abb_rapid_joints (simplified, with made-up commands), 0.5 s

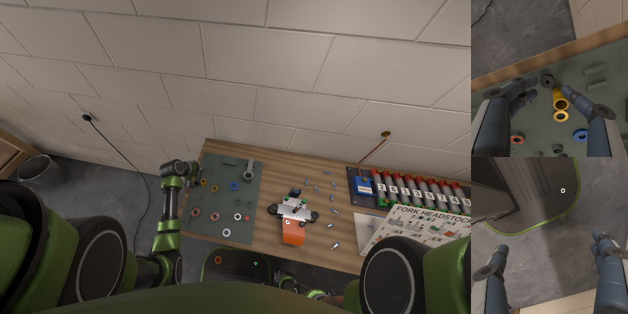R joints 21 -15 32 -3 -51 -1, 32 -206 538, 8 -3 -100, 95 -29 9, 126, tips 0 -75 146, 12 74 147, -12 74 147. L joints 11 -6 103 29 -67 133, 477 246 876, 0 0 -100, 85 -53 0, 36, tips 0 27 146, 12 -26 146, -12 -26 147. Torso joints 734. Base. Camera 101 6 1726, 53 4 -84, 8 -100 0
T_ROB_R: MoveAbsJ [20.9,-15.2,31.9,-2.8,-51.5,-1.3], v10, fine, tool0;
T_ROB_R: g_MoveTo 126.1;
T_ROB_R: Set_thumb [0.0,-74.9,145.6];
T_ROB_R: Set_index [11.5,73.7,146.7];
T_ROB_R: Set_middle [-11.5,73.7,146.7];
T_ROB_L: MoveAbsJ [10.7,-6.2,102.5,28.6,-67.2,132.9], v10, fine, tool0;
T_ROB_L: g_MoveTo 35.7;
T_ROB_L: Set_thumb [0.0,27.0,145.8];
T_ROB_L: Set_index [11.5,-25.6,146.2];
T_ROB_L: Set_middle [-11.5,-26.1,146.8];
Set_torso [734.5];
Set_base [0.0,0.0,0.0];

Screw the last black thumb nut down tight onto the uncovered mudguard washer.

T_ROB_R: MoveAbsJ [20.7,-15.2,31.8,-2.7,-51.5,-1.3], v10, fine, tool0;
T_ROB_R: Set_thumb [0.0,-74.8,145.6];
T_ROB_L: MoveAbsJ [10.7,-6.3,98.6,28.8,-64.2,131.0], v40, fine, tool0;
T_ROB_L: g_MoveTo 36.1;
T_ROB_L: Set_thumb [0.0,26.9,145.9];
T_ROB_L: Set_index [11.5,-25.7,146.1];
T_ROB_L: Set_middle [-11.5,-25.6,146.8];
Set_base [-0.3,-0.1,0.0];
